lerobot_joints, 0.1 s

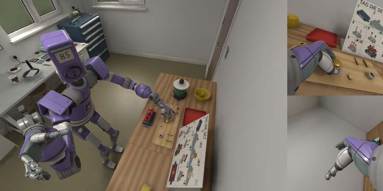R joints 82 42 23 131 22 -99 98, 410 -428 628, 97 20 16, 19 -98 8, 96, tips 15 -12 123, 21 106 124, 4 106 125, -13 107 122. L joints 47 36 -30 81 57 -31 47, 619 175 19, 26 -73 -63, -94 -33 0, 25, tips 15 -19 125, 15 -75 125, 6 -43 74, -10 -40 66. Torso joints 468. Base. Camera 728 -493 1009, -28 63 -72, 94 34 -7
{"right_j1.pos": 82.0, "right_j2.pos": 42.5, "right_j3.pos": 22.8, "right_j4.pos": 131.2, "right_j5.pos": 21.7, "right_j6.pos": -99.1, "right_j7.pos": 97.7, "right_grip.pos": 100, "right_thumb_x.pos": 15.0, "right_thumb_y.pos": -12.0, "right_thumb_z.pos": 123.1, "right_index_x.pos": 21.1, "right_index_y.pos": 105.6, "right_index_z.pos": 124.2, "right_middle_x.pos": 4.0, "right_middle_y.pos": 106.3, "right_middle_z.pos": 125.3, "right_ring_x.pos": -12.5, "right_ring_y.pos": 106.7, "right_ring_z.pos": 121.6, "left_j1.pos": 47.0, "left_j2.pos": 35.7, "left_j3.pos": -30.0, "left_j4.pos": 81.0, "left_j5.pos": 56.5, "left_j6.pos": -30.9, "left_j7.pos": 47.3, "left_grip.pos": 26, "left_thumb_x.pos": 14.7, "left_thumb_y.pos": -19.2, "left_thumb_z.pos": 124.6, "left_index_x.pos": 15.1, "left_index_y.pos": -75.0, "left_index_z.pos": 125.4, "left_middle_x.pos": 6.5, "left_middle_y.pos": -43.2, "left_middle_z.pos": 74.4, "left_ring_x.pos": -9.7, "left_ring_y.pos": -40.3, "left_ring_z.pos": 65.8, "t1.pos": 468.0, "forward.pos": 0.0, "left.pos": 0.0, "turn_left.pos": 0.0}

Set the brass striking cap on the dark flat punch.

{"right_j1.pos": 82.0, "right_j2.pos": 42.5, "right_j3.pos": 22.8, "right_j4.pos": 131.2, "right_j5.pos": 21.7, "right_j6.pos": -99.1, "right_j7.pos": 97.7, "right_grip.pos": 100, "right_thumb_x.pos": 14.9, "right_thumb_y.pos": -12.0, "right_thumb_z.pos": 123.1, "right_index_x.pos": 21.1, "right_index_y.pos": 105.6, "right_index_z.pos": 124.3, "right_middle_x.pos": 3.9, "right_middle_y.pos": 106.3, "right_middle_z.pos": 125.3, "right_ring_x.pos": -12.6, "right_ring_y.pos": 106.7, "right_ring_z.pos": 121.6, "left_j1.pos": 47.0, "left_j2.pos": 34.8, "left_j3.pos": -30.2, "left_j4.pos": 80.4, "left_j5.pos": 55.7, "left_j6.pos": -30.6, "left_j7.pos": 47.4, "left_grip.pos": 26, "left_thumb_x.pos": 14.8, "left_thumb_y.pos": -19.9, "left_thumb_z.pos": 124.6, "left_index_x.pos": 15.0, "left_index_y.pos": -75.1, "left_index_z.pos": 125.9, "left_middle_x.pos": 5.7, "left_middle_y.pos": -43.3, "left_middle_z.pos": 73.9, "left_ring_x.pos": -9.7, "left_ring_y.pos": -39.9, "left_ring_z.pos": 65.2, "t1.pos": 468.1, "forward.pos": 0.0, "left.pos": 0.2, "turn_left.pos": 0.0}
